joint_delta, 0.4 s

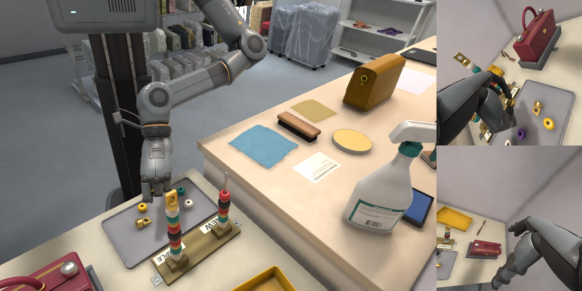R joints 77 64 -36 101 -109 98 -134, 549 -130 551, 0 0 -100, 100 0 0, 96, tips 17 -13 122, 29 106 123, 6 107 125, -18 107 121. L joints 26 43 -64 110 5 -66 74, 516 76 114, 2 -2 -100, -100 7 -2, 7, tips 17 -29 108, 25 -61 109, 6 -45 64, -13 -42 57. Torso joints 793. Base. Camera 977 97 606, -76 22 -61, 24 97 4

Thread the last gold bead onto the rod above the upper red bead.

R501500500500500500500500 L504538599565558349555493t501494498i500506497m500500499r500500500 B500500500
